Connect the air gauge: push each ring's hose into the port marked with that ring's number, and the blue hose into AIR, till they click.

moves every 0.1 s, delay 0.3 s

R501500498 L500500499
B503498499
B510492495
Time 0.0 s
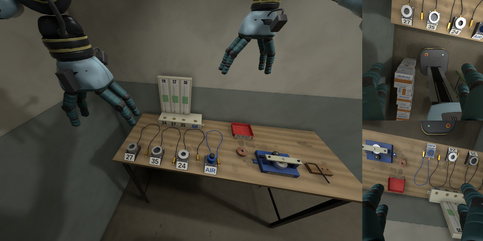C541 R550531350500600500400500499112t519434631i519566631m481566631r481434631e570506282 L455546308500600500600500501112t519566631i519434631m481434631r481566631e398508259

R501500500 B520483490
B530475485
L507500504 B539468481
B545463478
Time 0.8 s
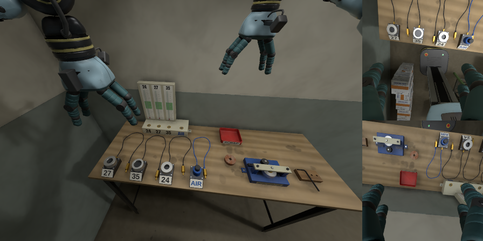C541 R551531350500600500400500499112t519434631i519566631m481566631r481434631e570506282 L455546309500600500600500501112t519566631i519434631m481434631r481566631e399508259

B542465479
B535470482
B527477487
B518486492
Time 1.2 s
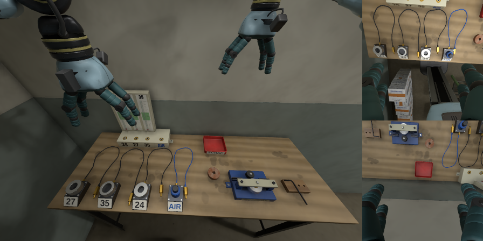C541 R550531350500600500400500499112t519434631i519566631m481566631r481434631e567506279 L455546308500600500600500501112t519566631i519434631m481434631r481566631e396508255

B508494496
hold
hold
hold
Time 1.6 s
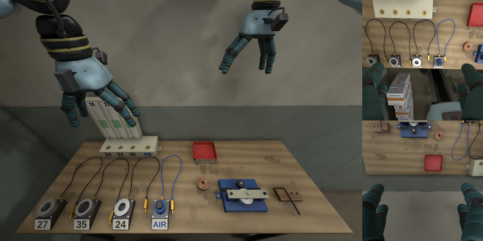C541 R550531349500600500400500499112t519434631i519566631m481566631r481434631e568505280 L455546307500600500600500501112t519566631i519434631m481434631r481566631e396508257

hold
hold
hold
hold
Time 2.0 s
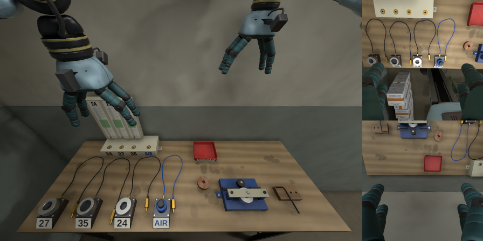C541 R550530350500600500400500499112t519434631i519566631m481566631r481434631e571506282 L455546308500600500600500501112t519566631i519434631m481434631r481566631e399508260

hold
hold
hold
hold
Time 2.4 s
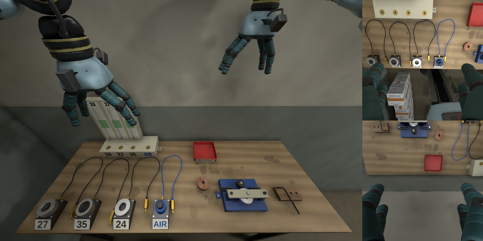C541 R550531350500600500400500499112t519434631i519566631m481566631r481434631e570506282 L455546308500600500600500501112t519566631i519434631m481434631r481566631e398508259

hold
L501500499500499500500
L501503499499495500500
L501507500498489500500e500504507
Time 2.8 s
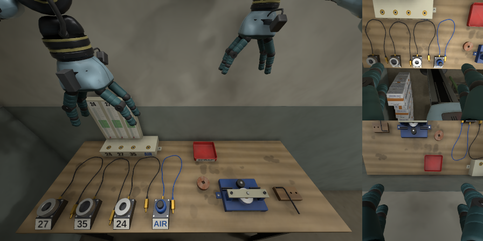C541 R550531350500600500400500499112t519434631i519566631m481566631r481434631e570506282 L455546308500600500600500501112t519566631i519434631m481434631r481566631e398508259

L502512502497482500500e500507511
L502517503496476501500e500509514
L503522504494470502500e501511517
L504527504493464502500e501513519
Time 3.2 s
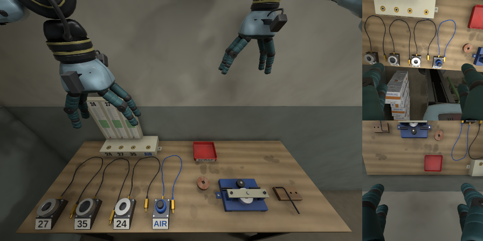C541 R550531350500600500400500499112t519434631i519566631m481566631r481434631e570506282 L455548309500600498600500509112t519566631i519434631m481434631r481566631e398508260

L505531504492458503500e500517522
L505535503492453505500e500520523
L506538502491448507500e500523524
L506541500490445509500e501526524
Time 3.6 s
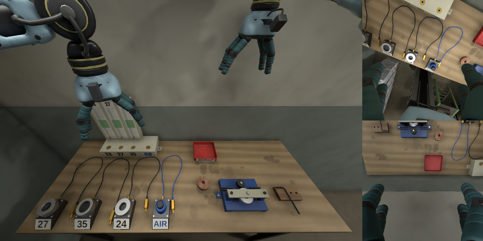C541 R550531350500600500400500499112t519434631i519566631m481566631r481434631e570506282 L456556310500600491590504544112t519566631i519434631m481434631r481566631e398512265

L507543498489442511500e501528524
L506545496489441513500e500531523
L507545493489440515500e500532521
L507546491488440517500e500534519
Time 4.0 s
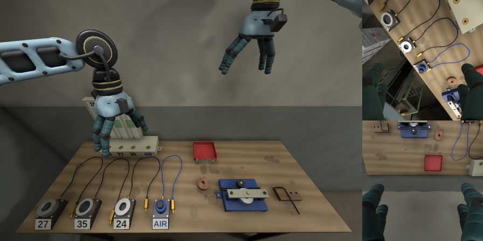C541 R550531350500600500400500499112t519434631i519566631m481566631r481434631e570506282 L458569311501598480547517587112t519566631i519434631m481434631r481566631e398519273

L507545489488440519500e501535517
L507544487488442521500e501535515
L506541486488445522500e500534512
L506538485488448522500e499533509
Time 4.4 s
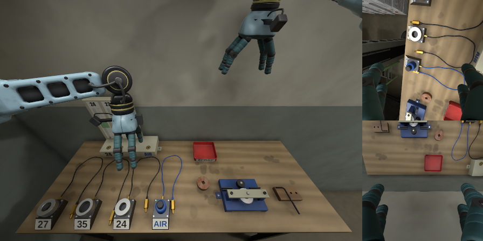C541 R550531350500600500400500499112t519434631i519566631m481566631r481434631e570506282 L460585309502594467475533591112t519566631i519434631m481434631r481566631e398530280

L506535484489452522500e501532508
L506532484490457521500e501529506
L505528484491462520500e501525504
L504524486492467518500e501523503
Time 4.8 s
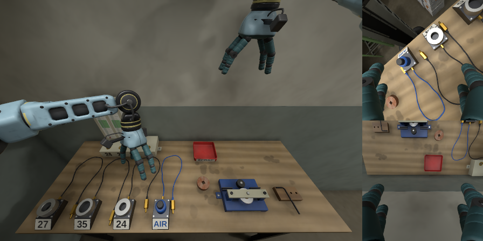C541 R550531350500600500400500499112t519434631i519566631m481566631r481434631e570506282 L463599304504589455419529550112t519566631i519434631m481434631r481566631e398542284

L503520487493473515500e499521501
L503515489494479512500e500516501
L502510492496485508500e499511499
L502506495498491505500
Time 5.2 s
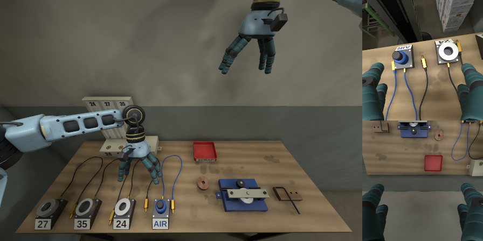C541 R550530350500600500400500499112t519434631i519566631m481566631r481434631e570506282 L464610298505584447400508503112t519566631i519434631m481434631r481566631e398552286

hold
hold
hold
L500500499500500500500
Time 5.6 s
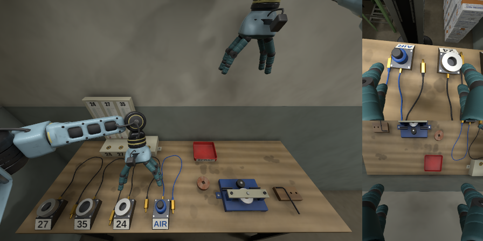C541 R550531350500600500400500499112t519434631i519566631m481566631r481434631e570506282 L465613296506583444401500489112t519566631i519434631m481434631r481566631e398555286

hold
hold
L500499498
hold
L500499498
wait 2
L500502499499500500500t500492500i500508500m500508500r500492500
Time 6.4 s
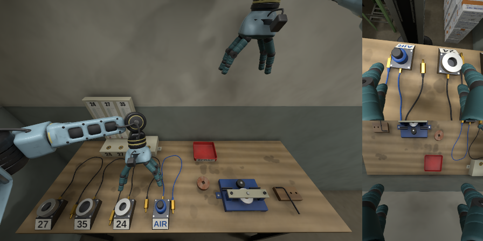C541 R550531350500600500400500499112t519434631i519566631m481566631r481434631e570506282 L465613296506583444401500489112t519566631i519434631m481434631r481566631e398555286

L500505499t500488500i500512500m500512500r500488500
L500510499497500500500t500489500i500512500m500512500r500488500
L500514500496500500500t500489500i500511500m500511500r500489500
L500518500494500499500t500489500i500511500m500511500r500489500
L500522500493500499500t500489500i500511500m500511500r500489500
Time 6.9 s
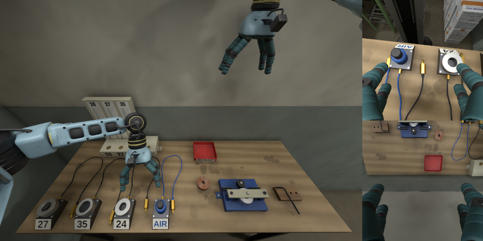C541 R550531350500600500400500499112t519434631i519566631m481566631r481434631e570506282 L465614296506582443401500489095t519555631i519444631m481444631r481556631e398556286

L500524500493500499500t500489500i500511500m500511500r500489500
L500524500493500499500t500489500i500511500m500511500r500489500
L500522500493500499500t500489500i500511500m500511500r500489500
L500519500494500499500t500488500i500511500m500511500r500489500
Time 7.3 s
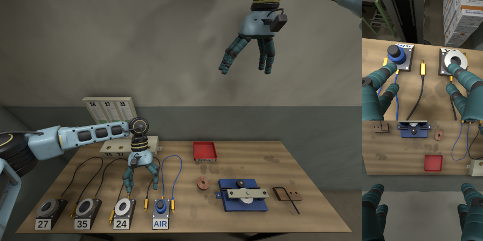C541 R550531350500600500400500499112t519434631i519566631m481566631r481434631e570506282 L465620296507578437401500489072t519544631i519455631m481455631r481545631e400559287

L500515500496500500500t500488500i500512500m500512500r500488500
L500510500498500500500t500487500i500512500m500512500r500488500
Lt500488500i500513500m500513500r500487500
Lt500494499i500512499m500512499r500488499
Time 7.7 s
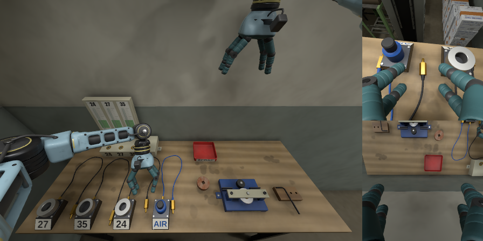C541 R550531350500600500400500499112t519434631i519566631m481566631r481434631e570506282 L465628297508572431401500489046t519529631i519467632m481467632r481533632e403564289

L500500499500500500500t500496499i500506499m500506499r500494499
Lt500496498i500505498m500505498r500495498
Lt500487495i500517493m500517493r500483493
Lt500495498i500509497m500509497r500491497
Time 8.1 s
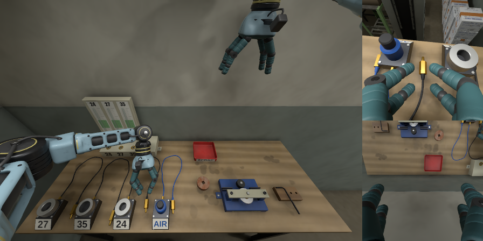C541 R550531350500600500400500499112t519434631i519566631m481566631r481434631e570506282 L465630297508571430401500489019t519517631i519481631m481481631r481519631e404566289

L501502497499500500500t500488495i500521490m500521490r500479490
L501504495497500500500t500507504i500492504m500492504r500508504
L501510491494500499500
L501514488491500499500
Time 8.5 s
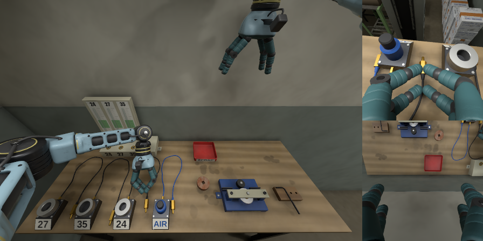C541 R550531350500600500400500499112t519434631i519566631m481566631r481434631e570506282 L465630297508571430401500489000t519508628i519493627m481493627r481507627e404566289

L501517486490500499500t500503501
L501517487491500499500
L500515490494500499500
L500512493496500499500
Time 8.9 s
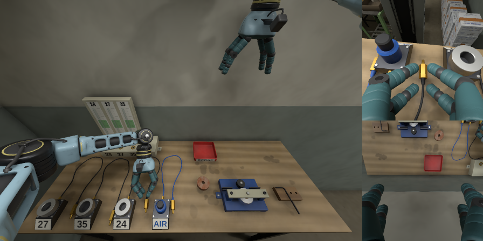C541 R550531350500600500400500499112t519434631i519566631m481566631r481434631e570506282 L465634293509564423401500489013t519515631i519485631m481485631r481515631e406570290

L500507496
L500504498
hold
hold
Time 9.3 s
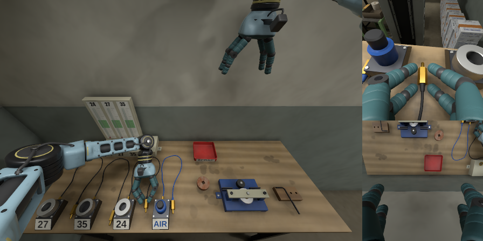C541 R550531350500600500400500499112t519434631i519566631m481566631r481434631e570506282 L465638291509559420401500489014t519515631i519485631m481485631r481515631e408573289

hold
L500502498
L500501498t500494500i500505500m500504500r500496500
hold
Lt500494500i500505500m500505500r500495500
Lt500494500i500505500m500505500r500495500
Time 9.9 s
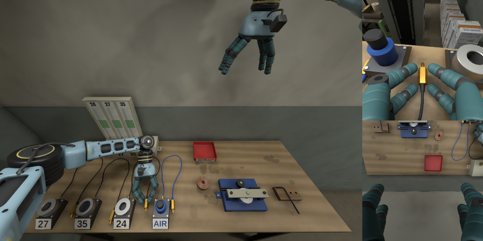C541 R550531350500600500400500499112t519434631i519566631m481566631r481434631e570506282 L465638291509559420401500489014t519515631i519485631m481485631r481516631e408573290

Lt500495500i500505500m500505500r500495500
Li500505500m500505500r500494500
Li500505500m500506500r500494500
Lt500497499i500503499m500503499r500497499
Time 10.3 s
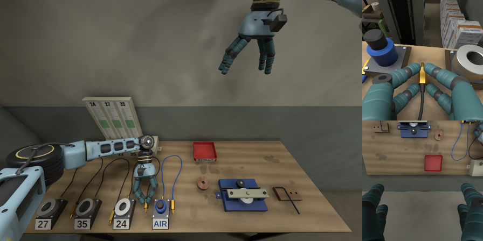C541 R550531350500600500400500499112t519434631i519566631m481566631r481434631e570506282 L465638291509559420401500489000t519507632i519491631m481489631r481513631e408573290

L501501499t500495498i500506497m500506497r500493497
L500497500503500501500
L500492502506500501500
L500484506511500501500
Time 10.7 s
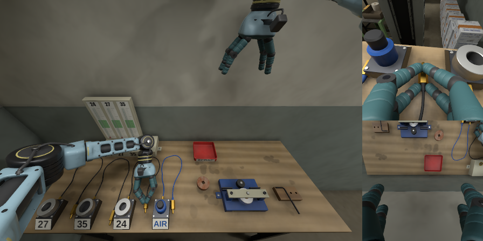C541 R550531350500600500400500499112t519434631i519566631m481566631r481434631e570506282 L465638291509559420401500489000t519506632i519493632m481490632r481512632e408573290

L499478508514500501500t500496498
L499478508513500501500i500505498
L499482506510500501500
L500490503506500501500t500497498
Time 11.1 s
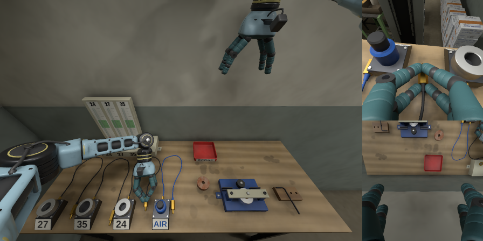C541 R550531350500600500400500499112t519434631i519566631m481566631r481434631e570506281 L465635292508565425401500489000t519505632i519493631m481491631r481511632e406571289

Li500505497
hold
Li500504498
Li500504498
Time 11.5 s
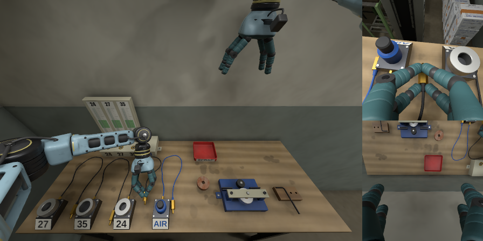C541 R550531350500600500400500499112t519434631i519566631m481566631r481434631e570506282 L465630295507574433401500489000t519505631i519493631m481491631r481511632e403565288

L500499499t500497499
L499497503502501500500t500498499
L499494508505501499500i500504498
L496490516509503499500
L492486522513504498500
L484483527518505498500
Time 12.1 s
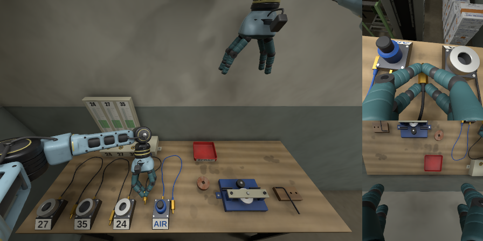C541 R550531350500600500400500499112t519434631i519566631m481566631r481434631e570506282 L465630295507574433401500489000t519505631i519492631m481491631r481511632e402565288

L476483529521505498500
L467485527523506498500
L460488525523507498500
L456489523523507498500
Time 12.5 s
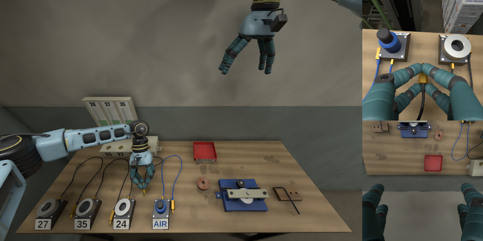C541 R550531350500600500400500499112t519434631i519566631m481566631r481434631e570506281 L461625304506584446400504494000t519505631i519492631m481491631r481511632e398559286

L455490523523507498500
L454490522523506498500
L454491522523506498500
L454491521523506498500
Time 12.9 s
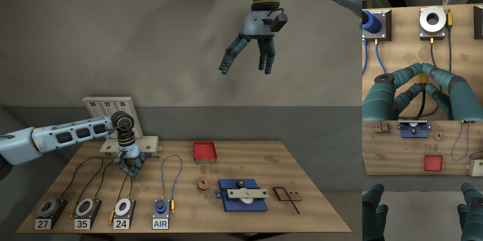C541 R550531350500600500400500499112t519434631i519566631m481566631r481434631e570506282 L448621313506595471400507503000t519505631i519492631m481491631r481511632e388556276

L454490522523506498500
L454490522523507498500
L454491522523507498500t500498499i500503499
L455491522524506498500
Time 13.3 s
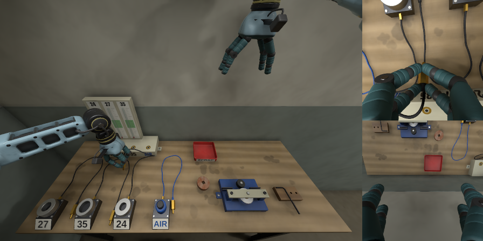C541 R550531350500600500400500499112t519434631i519566631m481566631r481434631e570506282 L434619321507600494401508511000t519505631i519492631m481491631r481511632e381555265

L456492522524506498500
L459495522523506498500
L464498522523506498500i500503498
L474502520521505498500r500496498
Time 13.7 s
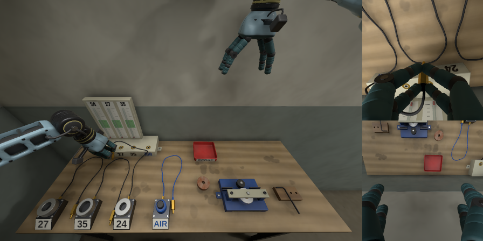C541 R550531350500600500400500499112t519434631i519566631m481566631r481434631e570506282 L418616330511597520403507522000t519505631i519492631m481491631r481511632e376555251

L483506518519505498500
L492507513515504498500
L498507509510502499500
L501504504506501499500
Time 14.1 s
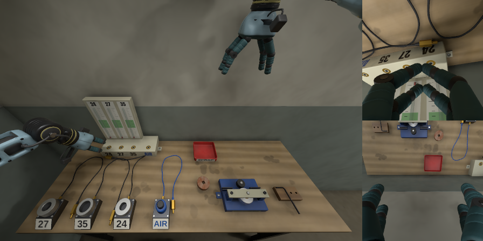C541 R550531350500600500400500499112t519434631i519566631m481566631r481434631e570506282 L405614338516588544405502530000t519505631i519492630m481494630r481508630e374556241

hold
hold
hold
hold
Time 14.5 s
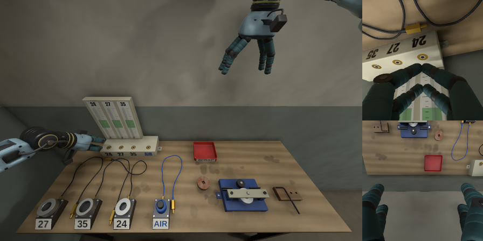C541 R550531350500600500400500499112t519434631i519566631m481566631r481434631e570506282 L403617343519581556406499533000t519505631i519492630m481494630r481508630e374556239

hold
L502499500
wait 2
L502498499
hold
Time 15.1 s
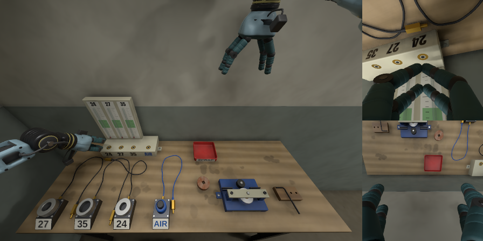C541 R550531350500600500400500499112t519434631i519566631m481566631r481434631e570506282 L403617343520580556406499534000t519505631i519492630m481494630r481508630e374556239

hold
hold
L502500499500501502500t500500499i500502499m500501499
L503500498499503504500t500505500i500497500m500497500r500502500
L504500497498506507500t500510501i500492501m500492501r500506501
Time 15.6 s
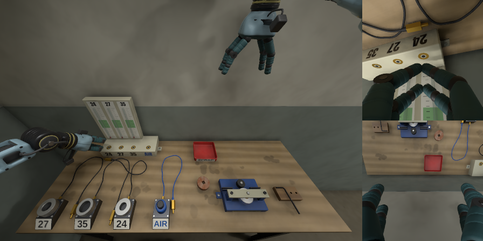C541 R550531350500600500400500499112t519434631i519566631m481566631r481434631e570506282 L403617343520580556406499534000t519505631i519492630m481494630r481508630e373556239

L506500496497510510500t500511501i500491501m500491501r500507501
L508501496497513513500r500506501
L509501495496515515500t500503500
L510502495496516516500i500499500
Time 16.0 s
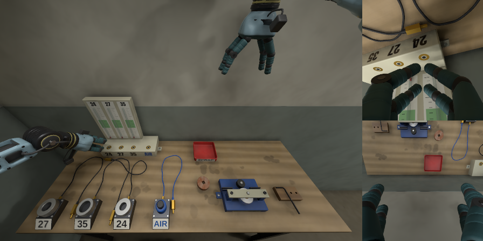C541 R550531350500600500400500499112t519434631i519566631m481566631r481434631e570506282 L404617342517583554408494539011t519514631i519486631m481488631r481512631e374556240

L510502494496516517500t500499500
L510502494496516517500i500501500
L510502494496516517500
L510502495495516517500t500499500
